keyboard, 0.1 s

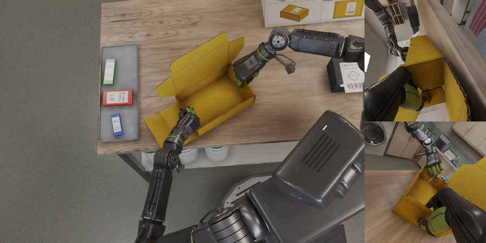R 91 1269 566, -18 98 -9, -85 -20 -49, 5, tips 16 30 124, 17 54 124, 7 46 60, -10 43 56, -22 42 51. L -117 1268 473, -25 45 86, -93 13 -34, 0, tips 14 -36 125, 17 -50 125, 6 -45 65, -10 -42 58, -21 -41 53. Base. Camera 2179, -9 94 32, 100 10 0

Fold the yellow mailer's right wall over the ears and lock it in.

R> d1 r3 w1 x5 thumb 0 -1 0 index 0 2 1
